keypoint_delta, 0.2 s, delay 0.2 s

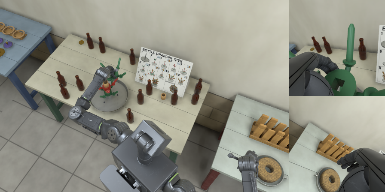R 495 1290 433, 0 100 0, 70 0 71, 81, tips 13 -10 103, 18 89 104, 3 90 105, -11 90 102, -24 88 86. L -227 1398 1085, 38 91 14, 36 0 -93, 52, tips 13 -7 105, 20 -71 105, 5 -72 105, -8 -35 47, -18 -35 43. Base. Camera 1727, -1 84 54, 100 1 0

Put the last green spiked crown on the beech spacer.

R500500500 L420497531497499514509499487t503464491i498519497m499520495r500500501l500500500 B500500500
